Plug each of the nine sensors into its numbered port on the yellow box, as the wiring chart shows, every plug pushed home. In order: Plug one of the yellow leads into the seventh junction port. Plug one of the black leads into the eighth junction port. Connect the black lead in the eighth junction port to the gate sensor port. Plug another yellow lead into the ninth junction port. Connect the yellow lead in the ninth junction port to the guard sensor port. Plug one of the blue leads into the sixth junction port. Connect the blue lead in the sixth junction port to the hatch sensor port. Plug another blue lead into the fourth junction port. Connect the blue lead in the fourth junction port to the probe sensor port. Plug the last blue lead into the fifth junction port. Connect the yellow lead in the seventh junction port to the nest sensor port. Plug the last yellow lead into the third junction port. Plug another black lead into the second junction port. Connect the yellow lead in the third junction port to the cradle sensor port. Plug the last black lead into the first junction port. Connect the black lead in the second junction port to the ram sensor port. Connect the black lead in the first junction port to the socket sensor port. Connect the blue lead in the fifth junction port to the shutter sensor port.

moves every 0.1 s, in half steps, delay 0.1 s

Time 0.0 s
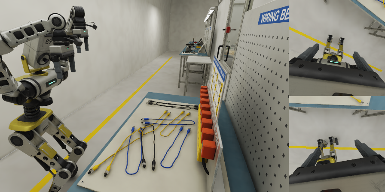C523 R408549428500600500494500400110e345521408 L402533507500600500495500400110e361513555

hold
R500496500 L500496500
R500486500e500486500 L500486500e500486500
R500472500e500470500 L500472500e499470502
R500460500e500460500 L500460500e500460500
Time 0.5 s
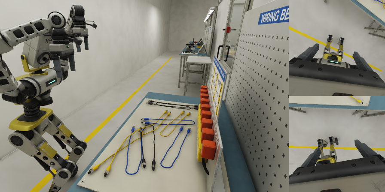C523 R408546428500600500494500400110e345520408 L402530507500600500495500400110e361512555

R500450500e501456503 L500450500e493456489
R500450500e501456503 L500450500e493456489
R500454500e501458503 L500452500e490456491
R500458500e500458500 L500458500e494458494
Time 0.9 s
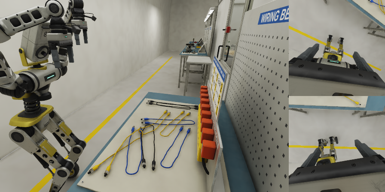C523 R408536428500600500494500400110e345511408 L402520507500600500495500400110e360502553

R500460500e500458500 L500460500e498458499
R500460500e500458500 L500462500e504460506
R500458500e500458500 L500458500e500458500
R500458500e500458500 L500458500e500458500
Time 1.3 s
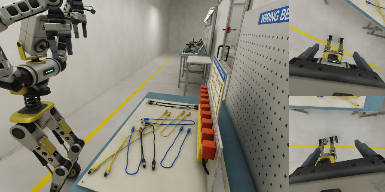C523 R408526428500600500494500400110e345500408 L402510507500600500495500400110e359491553

R500460500e500458500 L500460500e501458503
R500460500e500460500 L500460500e503460503
R500466500e499460496 L500466500e511462512
R500478500e498468493 L500476500e510466516
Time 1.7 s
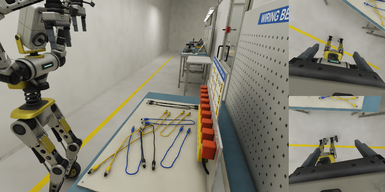C523 R408517428500600500494500400110e345491408 L402501507500600500495500400110e360482554

hold
hold
hold
hold
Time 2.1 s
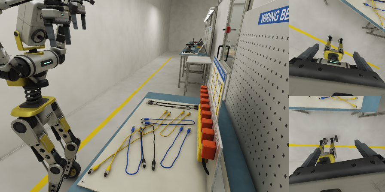C523 R408517428500600500494500400110e345489407 L402500507500600500495500400110e361480555

hold
R500498500 B501500499
B507500495
B518500487
B531499477
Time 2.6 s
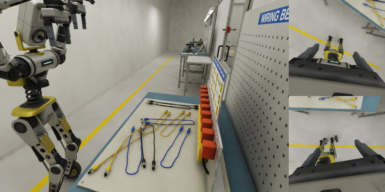C523 R409516427500600500493500400110e345489407 L403500506500600500494500400110e362480555

B542499469
R503502497 B551498463
B558498457
L501500498 B562497453
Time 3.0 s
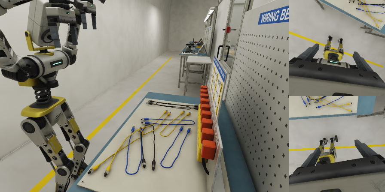C523 R422516414500600500482500402110e356489402 L425500494500600500482500402110e391480546

B565497452
B565497452
L501500498 B562498453
B557498457
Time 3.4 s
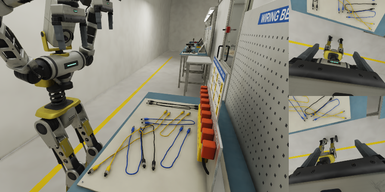C523 R434516398500600500469500405110e366489396 L448500476500600500470500405110e416480535

B551498462
B542498469
B531499476
B519500485
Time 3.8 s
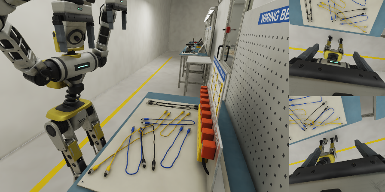C523 R443516384500600500459500409110e375489388 L465500460500600500460500408110e442480521

R497498503 L494498504 B509500494
R499498504 L496498505 B510500504
B522500512
B538501519
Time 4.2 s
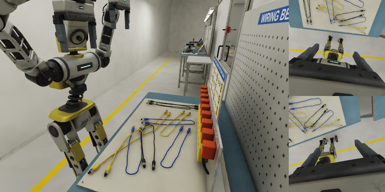C523 R446516381500600500459500409110e379489386 L469500458500600500459500409110e448480517

B550501524
B555501526
B554501526
B546501523
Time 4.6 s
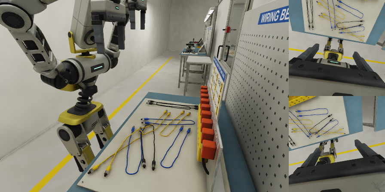C523 R474516377500600500465500406110e404489378 L491500455500600500466500406110e464480513

B534501517
B519501509
hold
hold
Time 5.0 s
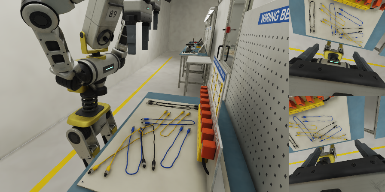C523 R491516376499600500469500405110e424489373 L505500454500600500470500405110e477480511

hold
hold
hold
hold
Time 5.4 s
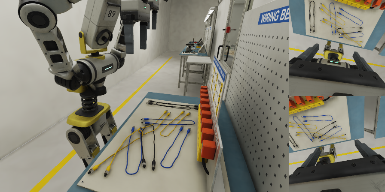C523 R490516376500600500469500405110e423489373 L504500455500600500469500405110e476480512

hold
L513530511498500493460
L528562524496500486460e516500573
L539586536494500481460e534512595
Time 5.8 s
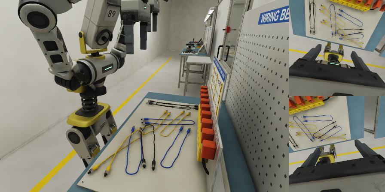C523 R490516376500600500469500405110e423489373 L506505456504600499470500405080e477480514

L544598540491500476460e549526600
L546606540492500474469e555540596
L545606542492500474500e556550588
L545606542492500474500e546552578
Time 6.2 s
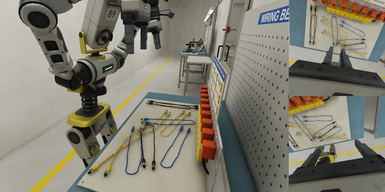C523 R490516376500600500469500405110e423489373 L515526465521598493470500405024e486485535

L546606540492500474500e528544568
L544606540494500475500e516538560
L543604541493500477500e512538554
L545604542491500476500e519548552
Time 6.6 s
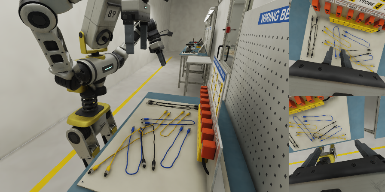C523 R490516376500600500469500405110e423489373 L525549473539591488470500405024e493495550

L545602542492500474500e530562550
L539586536494500479500
L529566526495500484500
L515536513
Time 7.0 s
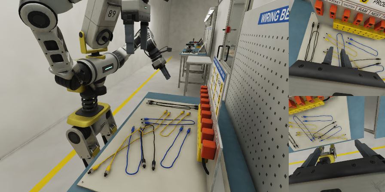C523 R490516376500600500469500405110e423489373 L534569482553583483470500405024e498506560

hold
L502498501501500498500
L502498501
hold
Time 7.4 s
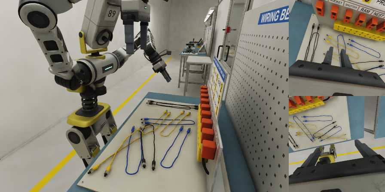C523 R490516376500600500469500405110e423489373 L535572483556581482470500405024e499509562

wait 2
R498500499501504498500
R498502499503510497500
R497502497506514494500
R497502497507518492500e480500498
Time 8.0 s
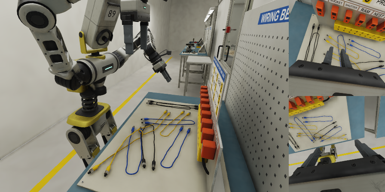C523 R490516376501600501466501406110e423489372 L535572483556581482470500405024e499509562

R495502496509524490500
R494502498512528489500e472502497
R495504496516534489500
R495504496519538487500e462504494
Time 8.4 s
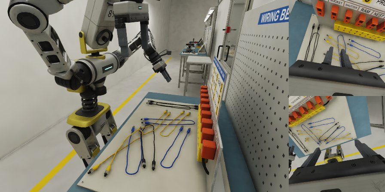C523 R489517376509599507451511414110e417490371 L535572483556581482470500405024e499509562

R495504496523542487500
R494504498528546486500e454510493
R496504499534550486500
R496504501538552487500e448518491
